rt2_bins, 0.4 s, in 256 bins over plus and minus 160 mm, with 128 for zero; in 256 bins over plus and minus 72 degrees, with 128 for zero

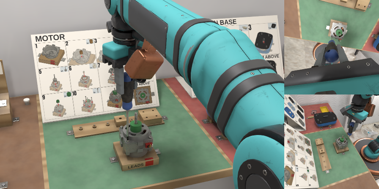R 497 -58 256, 0 0 -100, 23 -97 0, 33. Camera -180 280 655, 76 -43 -49, -48 -88 2

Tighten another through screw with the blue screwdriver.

0 126 130 128 128 128 210 253
